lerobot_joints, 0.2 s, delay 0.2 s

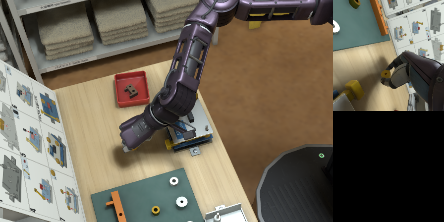R joints 95 24 -107 79 55 -63 46, 647 -100 875, 10 -37 -92, 96 27 0, 11, tips 13 22 104, 13 54 105, 6 37 54, -8 34 49, -18 34 44. Torso joints 570. Base. Camera 766 552 1923, -18 -56 -81, -94 34 -3
{"j1.pos": 95.5, "j2.pos": 23.6, "j3.pos": -106.7, "j4.pos": 78.9, "j5.pos": 54.8, "j6.pos": -63.5, "j7.pos": 45.8, "grip.pos": 13, "thumb_x.pos": 12.7, "thumb_y.pos": 22.4, "thumb_z.pos": 104.1, "index_x.pos": 13.2, "index_y.pos": 54.3, "index_z.pos": 104.9, "middle_x.pos": 5.5, "middle_y.pos": 37.1, "middle_z.pos": 54.4, "ring_x.pos": -7.9, "ring_y.pos": 33.7, "ring_z.pos": 48.6, "little_x.pos": -17.9, "little_y.pos": 33.7, "little_z.pos": 44.0, "t1.pos": 570.2, "forward.pos": 0.0, "left.pos": 0.0, "turn_left.pos": 0.0}

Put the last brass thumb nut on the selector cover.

{"j1.pos": 89.2, "j2.pos": 32.7, "j3.pos": -94.7, "j4.pos": 73.8, "j5.pos": 75.9, "j6.pos": -49.7, "j7.pos": 34.0, "grip.pos": 0, "thumb_x.pos": 13.7, "thumb_y.pos": 33.9, "thumb_z.pos": 101.2, "index_x.pos": 14.6, "index_y.pos": 43.5, "index_z.pos": 101.9, "middle_x.pos": 5.5, "middle_y.pos": 38.0, "middle_z.pos": 52.5, "ring_x.pos": -8.8, "ring_y.pos": 35.3, "ring_z.pos": 46.9, "little_x.pos": -18.0, "little_y.pos": 35.3, "little_z.pos": 42.4, "t1.pos": 570.5, "forward.pos": 0.0, "left.pos": 0.0, "turn_left.pos": 0.0}
